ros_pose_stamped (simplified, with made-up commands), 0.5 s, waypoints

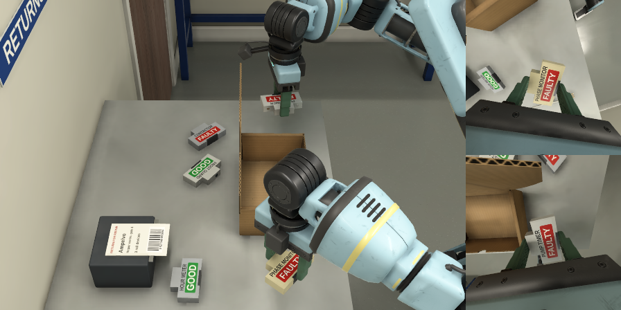R 568 -176 129, 0 0 -100, 17 -99 0, 55. L 581 263 126, 0 0 -100, -77 64 0, 55. Base. Camera 660 844 935, 1 -72 -69, -100 -1 -1
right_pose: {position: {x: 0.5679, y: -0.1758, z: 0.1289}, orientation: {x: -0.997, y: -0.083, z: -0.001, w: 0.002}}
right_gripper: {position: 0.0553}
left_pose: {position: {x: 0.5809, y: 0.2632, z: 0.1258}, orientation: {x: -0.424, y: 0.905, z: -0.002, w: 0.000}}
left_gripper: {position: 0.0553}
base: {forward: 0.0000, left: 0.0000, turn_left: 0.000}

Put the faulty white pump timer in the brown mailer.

right_pose: {position: {x: 0.5865, y: -0.0556, z: 0.1089}, orientation: {x: -1.000, y: -0.007, z: -0.004, w: 0.003}}
right_gripper: {position: 0.0500}
left_pose: {position: {x: 0.5804, y: 0.2632, z: 0.1266}, orientation: {x: -0.428, y: 0.904, z: -0.001, w: 0.000}}
left_gripper: {position: 0.0500}
base: {forward: 0.0001, left: 0.0003, turn_left: 0.000}
